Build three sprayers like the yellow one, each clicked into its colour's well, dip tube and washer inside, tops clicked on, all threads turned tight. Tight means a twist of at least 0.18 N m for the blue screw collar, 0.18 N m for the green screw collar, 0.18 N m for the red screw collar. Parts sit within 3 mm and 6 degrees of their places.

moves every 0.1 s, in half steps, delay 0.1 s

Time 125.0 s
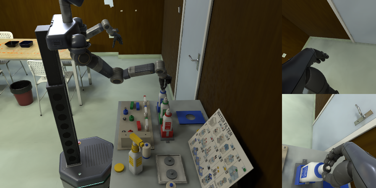C532 R539699585503600497544501590019t515529624i524562625m506564625r490542558l479541553e458669572 L444671733500600500441500419096t515512623i521394624m504394625r487393622l472396602e357652702

Rt500498500i500502500m500502500
Rt500497500i500504500m500504500
Rt500497500
Ri500504500r500500502l500500502
R499494498m500501500r500500503l500500503
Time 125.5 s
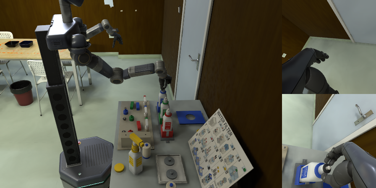C532 R539699585503600497544501590027t515525624i524566625m506568625r490542558l479541553e458669572 L444671733500600500441500419096t515512623i521394624m504394625r487393622l472396602e357652702

R498476497i500502500m500501500r500498506l500499503
R498458497500498500500l500500503
R490454493500496500500l500500502
R479462488501494502500r500500502l500500502
R462488481501492502500r500500502
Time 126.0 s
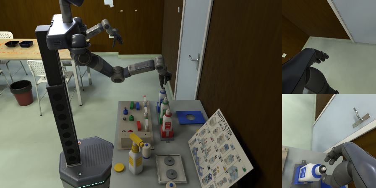C532 R538691584503600498542501591029t515525624i524569625m506569625r490540564l478541557e459667573 L444671733500600500441500419096t515512623i521394624m504394625r487393622l472396602e357652702

R444516474501490502500
R428538466501490502500e455544496
R419546463501490502500l501499501
R415550461501490502500
R415552461501490502500
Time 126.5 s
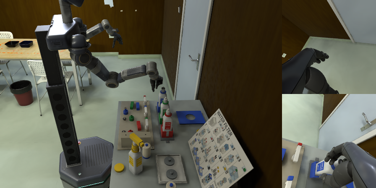C532 R520698576503600499533500594029t515525624i524569625m506569625r490540566l478540559e450676571 L444671733500600500441500419096t515512623i521394624m504394625r487393622l472396602e357652703

R415554461500488503500
R415552461500488503500l500500501
R416552459501490502500e426536462
R415552461501490502500
R416552462501490502500
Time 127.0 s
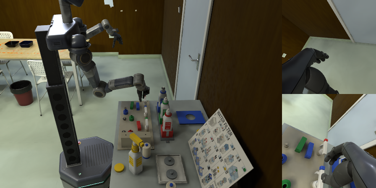C532 R497712566502600499524500597029t515525624i524569625m506569625r490540566l479539560e430689561 L444671733500600500441500419096t515512623i521394624m504394625r487393622l472396602e357652703

R416552462501490502500
R415552461502488503500
R417552461502488503500
R431556466501492502500
R447558474501494502500
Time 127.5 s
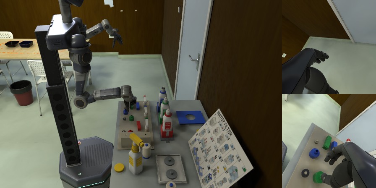C532 R475727556501600500514500599029t515525624i524569625m506569625r490540566l479539560e404694537 L444671733500600500441500419096t515512623i521394624m504394625r487393622l472396602e357652703

R468552486
R486542495
R495524496
R498508497
hold
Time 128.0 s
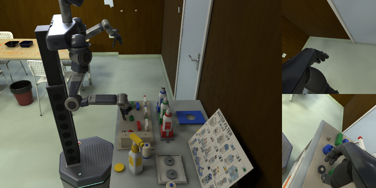C532 R469737553500600501512499599029t515525624i524569625m506569625r490540566l479539560e394691524 L444671733500600500441500419096t515512623i521394624m504394625r487393622l472396602e357652703

hold
R499516498
R500532500t500504500i500496500m500496500
R499534498t500505500i500495500m500495500
R499528498t500505500i500495500m500495500
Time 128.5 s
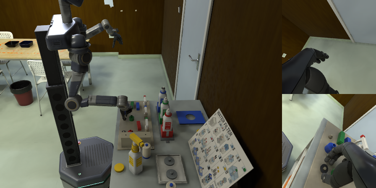C532 R469742553500600501512500599025t515526624i524567625m506567625r490540566l479539560e394691524 L444671733500600500441500419096t515512623i521394624m504394625r487393622l472396602e357652703

R499516498t500505500i500495500m500495500
Rt500499500i500495500m501500500
Rt500502499i500499499m500499499
Rt501507498i499498499m500497499r500500498l500500498
Rt501508498i499499499r500500497
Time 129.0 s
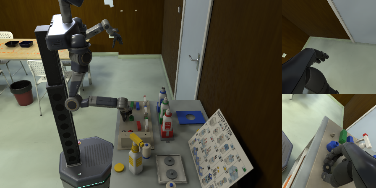C532 R469745553500600501512499599020t515528624i524562625m506564625r490540566l479539560e394691524 L444671733500600500441500419096t515512623i521394624m504394625r487393622l472396602e357652703

Rt501506499l501500497
Rt500505499r500500497
Rr500500497l501501498
R499498498l500500498
R499486498
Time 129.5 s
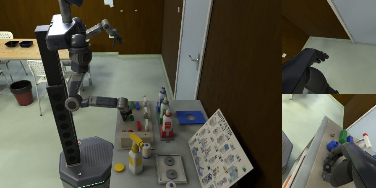C532 R469745553500600501512499599019t515529624i524563625m506564626r490540562l479540556e394691524 L444671733500600500441500419096t515512623i521394624m504394625r487393622l472396602e357652703

R499472498r500501498l500500499
R503452498499506498500
R510436497500512500500
R530426498500516500500r500501499l500501499
R555422497500518500500
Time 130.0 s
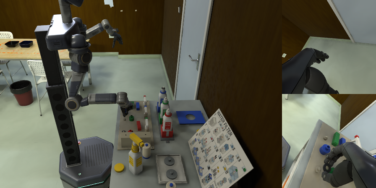C532 R471733553500600500518500598019t515529624i524563625m506564626r490541560l478540555e395691525 L444671733500600500441500419096t515512623i521394624m504394625r487393622l472396602e357652703

R572430497500520500500t500506498i500497499m500496498
R582440497500520500500t500507498r500500499l501500499
R588444495500518500500e625484612
R589444493500518500500r500501499l500500499
R589444490499518498500
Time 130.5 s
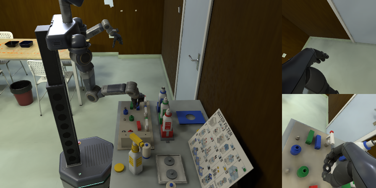C532 R493715553500600501535499594019t515529624i524562625m507564625r490542558l479541553e420693553 L444671733500600500441500419096t515512623i521394624m504394625r487393622l472396602e357652703

R589444493499518498500
R588444495499518498500
R588444495499518498500
R588444495500520500500
R587446494500520500500e574446510
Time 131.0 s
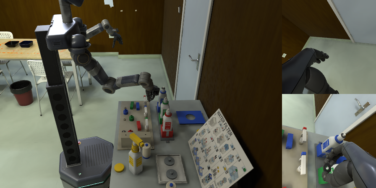C532 R518700552501600500551500586019t515529624i524562625m507564625r490543558l478541553e447682562 L444671733500600500441500419096t515512623i521394624m504394625r487393622l472396602e357652702

R580450494500518497500e565448507
R573456494500514497500
R558474495499512498500
R545494497499510498500
R526516498500506497500
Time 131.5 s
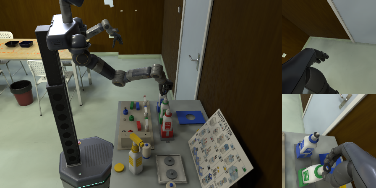C532 R538690551500600500563500578019t515529624i524562625m507564625r490543558l478541553e463669563 L444671733500600500441500419096t515512623i521394624m504394625r487393622l472396602e357652702

R510526497
R502520496
hold
hold
hold
R497510500499500498500
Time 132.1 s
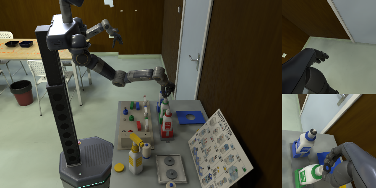C532 R541694551502600500564499577019t515529624i524562625m507564625r490543558l478541553e463669562 L444671733500600500441500419096t515512623i521394624m504394625r487393622l472396602e357652703

R496522498496500495500
R496524498
R497520500t500505499r500500499
R499512498t500502500i500499500m500499500r500500499
R499502498t500499500i500501500m500501500r500500501
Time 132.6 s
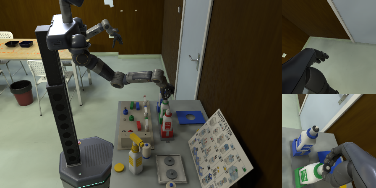C532 R540698551504600498564499577019t515529624i524562625m507564625r490543558l478541553e461672562 L444671733500600500441500419096t515512623i521394624m504394625r487393622l472396602e357652702

Rt500498500i500503500m500503500r500500501
Rt500497500i500504500m500504500
Rt500497500
Rt500498500i500503500m500503500r500500502l500500502
R498496497r500498504l500500503
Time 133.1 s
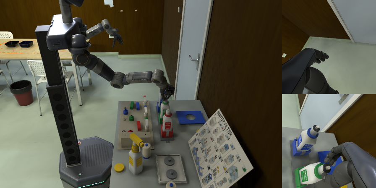C532 R540699551504600498564499577027t515526624i524567625m507568625r490542558l478541553e461672562 L444671733500600500441500419096t515512623i521394624m504394625r487393622l472396602e357652703

R498478497502504499500i500502500r500499504l500500503
R498460497502508499500l501498503
R495456496500518500500r500500502l501498503
R489464495500528500500r500500502l501499503e494496522
R485476493502530499500e486502522
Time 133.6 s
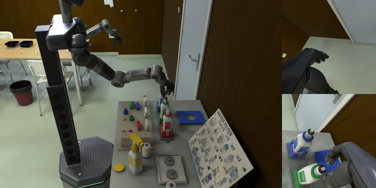C532 R540691551504600498571498570029t515525624i524569625m507569625r490541563l479539558e461671563 L444671733500600500441500419096t515512623i521394624m504394625r487393622l472396602e357652703

R480490490502528499500r500500502e480510517
R465508483501536502500l500500501
R452524478501546502500r500499501
R437534471501554502500
R429542467501560502500
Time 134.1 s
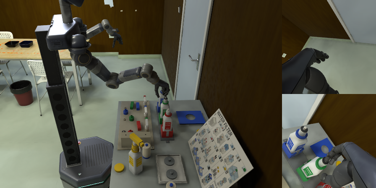C532 R531693547503600498592498540029t515525624i524569625m507569625r490541566l479539560e451676569 L444671733500600500441500419096t515512623i521394624m504394625r487393622l472396602e357652703

R425546465502562499500
R425546465502562499500e389544484
R424546464501564502500e392538467
R428544466501562502500e397534443
R444534474503548500500e423524435
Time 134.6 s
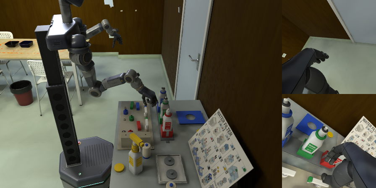C532 R511705537502600498598498482029t515525624i524569625m507569625r490540566l479539560e422690564 L444671733500600500441500419096t515512623i521394624m504394625r487393622l472396602e357652703

R460524482503534500500e447514434
R465522486501528502500e460512418
R468520486501528502500e471506375
R463522483503534500500e482492338
R443534472503548500500e480478356
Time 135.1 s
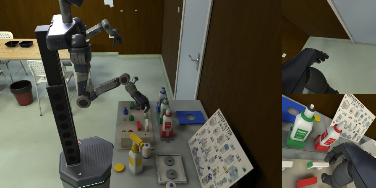C532 R500711533502600498587498451029t515525624i524569625m507569625r490540566l479539560e407694538 L444671733500600500441500419096t515512623i521394624m504394625r487393622l472396602e357652703

R427544464503558500500e472476407
R424546466503562500500e470480448
R425546468504564502500e474486472
R424546466504564502500
R431548469501560502500
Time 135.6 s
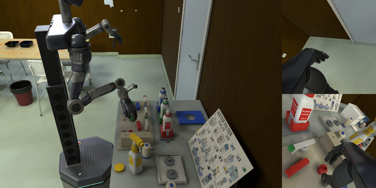C532 R481723524501600499549499413029t515525624i524569625m507569625r490540566l479539560e400689513 L444671733500600500441500419096t515512623i521394624m504394625r487393622l472396602e357652703

R444550474501552502500
R460550482501538502500
R477548489501518502500
R489538495
R496518498
